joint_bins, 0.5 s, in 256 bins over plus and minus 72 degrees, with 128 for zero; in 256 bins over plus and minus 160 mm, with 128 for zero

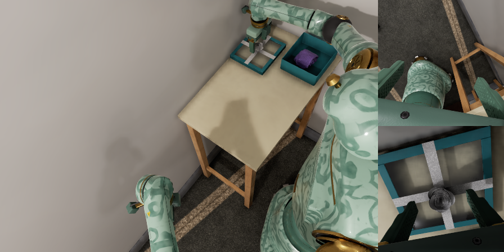R joints 27 58 -13 68 94 -109 43, 421 -583 61, -1 1 -100, -34 -94 -1, 76. L joints 87 41 -87 98 117 -107 115, 491 199 181, 0 0 -100, 41 -91 0, 110. Torso joints 358. Base. Camera 227 328 1161, 28 -37 -89, -93 -34 -15

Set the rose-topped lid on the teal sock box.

128 124 127 122 122 134 122 177 128 128 128 128 128 128 128 255 128 128 128 128
